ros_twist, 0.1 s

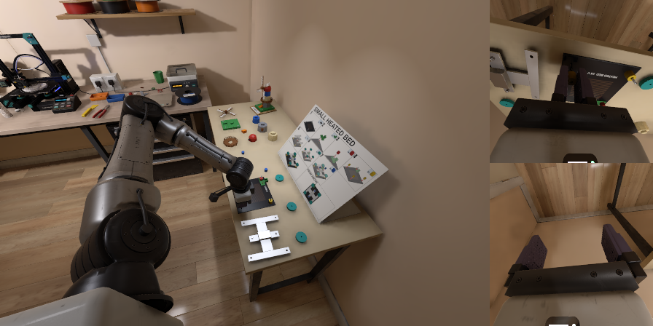R 351 -121 937, 0 0 -100, -1 100 0, 94. L 288 465 852, 1 0 -100, 4 100 0, 15. Base. Head 73 45. Camera 184 78 1462, 21 68 -70, 96 -29 0

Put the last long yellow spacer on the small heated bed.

right_twist: {linear: {x: 0.000, y: 0.000, z: 0.000}, angular: {x: 0.00, y: 0.00, z: 0.00}}
right_gripper: {position: 0.094}
left_twist: {linear: {x: 0.004, y: -0.004, z: -0.028}, angular: {x: 0.00, y: 0.00, z: 0.00}}
left_gripper: {position: 0.000}
cmd_vel: {linear: {x: 0.000, y: 0.000}, angular: {z: 0.00}}
head: {pan: 0.00, tilt: 0.00}
